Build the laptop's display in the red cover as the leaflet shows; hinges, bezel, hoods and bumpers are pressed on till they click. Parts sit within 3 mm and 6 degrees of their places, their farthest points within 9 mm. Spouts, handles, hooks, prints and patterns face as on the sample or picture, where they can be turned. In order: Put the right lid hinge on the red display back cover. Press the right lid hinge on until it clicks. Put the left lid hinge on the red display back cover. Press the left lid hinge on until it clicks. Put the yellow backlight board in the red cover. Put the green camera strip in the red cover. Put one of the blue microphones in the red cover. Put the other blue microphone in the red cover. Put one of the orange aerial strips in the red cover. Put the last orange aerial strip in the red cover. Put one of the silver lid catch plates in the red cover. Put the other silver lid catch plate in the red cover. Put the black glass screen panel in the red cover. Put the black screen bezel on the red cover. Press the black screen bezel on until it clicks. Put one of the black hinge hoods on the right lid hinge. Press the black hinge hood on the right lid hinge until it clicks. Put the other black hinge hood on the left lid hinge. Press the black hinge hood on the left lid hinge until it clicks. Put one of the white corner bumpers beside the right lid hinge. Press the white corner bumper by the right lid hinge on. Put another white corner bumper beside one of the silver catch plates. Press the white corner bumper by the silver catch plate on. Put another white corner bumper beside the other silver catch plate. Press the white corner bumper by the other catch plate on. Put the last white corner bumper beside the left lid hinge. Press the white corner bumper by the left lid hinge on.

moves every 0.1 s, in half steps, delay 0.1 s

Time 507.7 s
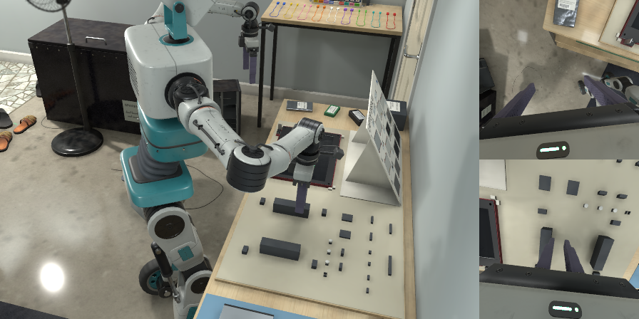C535 R548731520500600501474500403025e504650460 L512714711500600500517500402128e438640720

R532500401
R532500401e462510490
R531502403e472510493
R532510410e486506497
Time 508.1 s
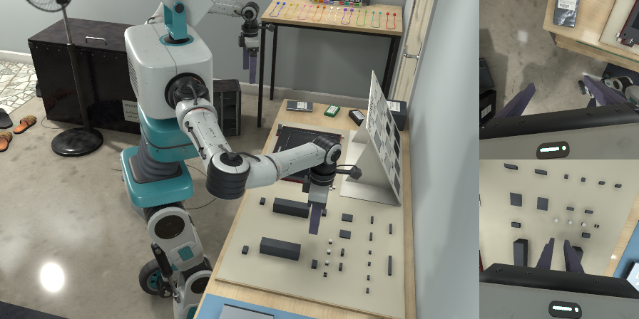C535 R555731498500600501474500403025e494652456 L512714711500600500517500402128e438640720

R531520421e498500499
R524528449e508498502
R517530478e515500506
R510522494
